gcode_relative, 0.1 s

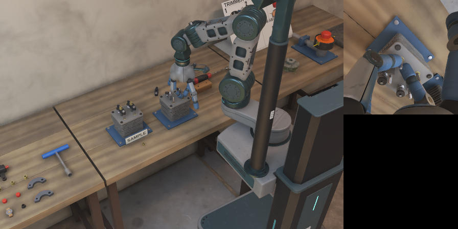R 407 195 945, 0 0 -100, -8 100 0, 2, tips 0 -11 158, 98 0 156, 0 10 157, -98 0 156. Base. Camera -764 876 2018, 66 -35 -66, -49 -87 -2

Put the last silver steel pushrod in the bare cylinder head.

G91 G1 X0.0 Y0.0 Z6.5 A0.0 B0.0 C0.0 S6.4
M100 (thumb) 0.0 -1.9 -0.1
M100 (middle) 0.0 2.8 -0.3
